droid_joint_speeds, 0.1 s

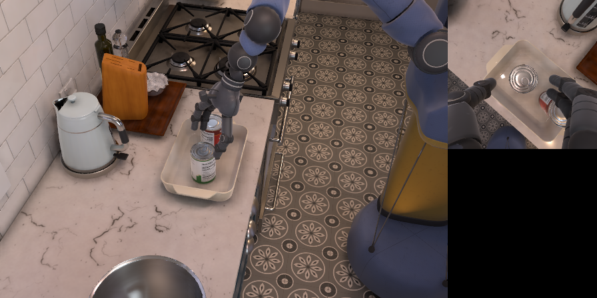R joints 20 129 -35 113 -56 9 -113, 471 -853 1063, 23 -29 -93, -80 -61 0, 103, tips 0 -64 177, 15 62 178, -15 62 178. Torso joints 594. Camera 1414 -620 1975, -70 -14 -70, -21 98 1

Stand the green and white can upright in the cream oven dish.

[0.02, 0.06, 0.04, 0.02, -0.04, 0.07, 0.01, 0.32, 0.000, 0.000, 0.000, 0.000, 0.000, 0.000, 0.000, 0.000, 0.000, 0.001]
